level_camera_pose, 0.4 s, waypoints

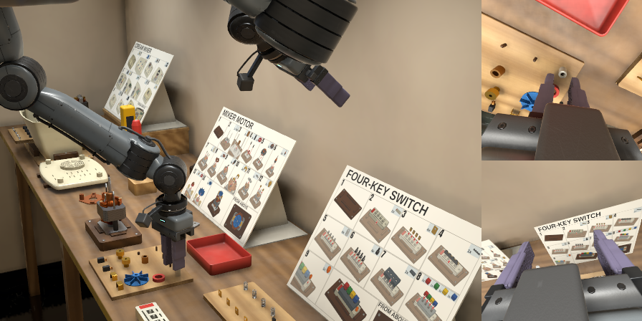R 153 243 1172, 66 65 37, 42 9 -90, 94. L -153 671 1333, 0 100 1, 67 0 -74, 25. Base. Camera 720, 0 31 95, 100 0 0
R538561543566565537542509410094 L462668583500600501567500426025 B500500500

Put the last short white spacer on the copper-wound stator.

L462672583500600500567500426025
